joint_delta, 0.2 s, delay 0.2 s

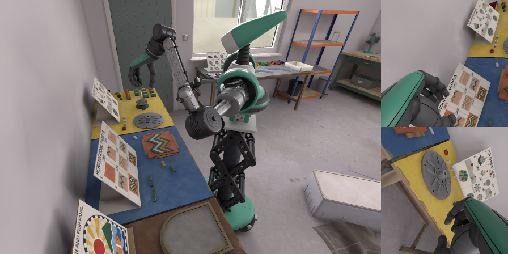R joints -18 58 3 111 44 -41 -26, 444 -401 130, 29 -37 -89, 79 61 0, 11, tips 18 29 107, 18 65 108, 6 44 74, -10 40 66, -22 39 59. L joints 69 74 -20 114 85 -105 26, 389 337 550, 0 0 -100, -99 11 0, 35, tips 15 -22 124, 21 -71 126, 4 -72 125, -12 -73 121, -28 -74 109. Torso joints 385. Base. Camera 37 1034 837, 18 -82 -55, -97 -24 3

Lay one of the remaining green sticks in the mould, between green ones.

R498500502501500500500501t500500500i500500500m500500499r500500500l500500500 L499502501501501500501501t500500500i500501500m500501500r500501500l500500500 B487518588
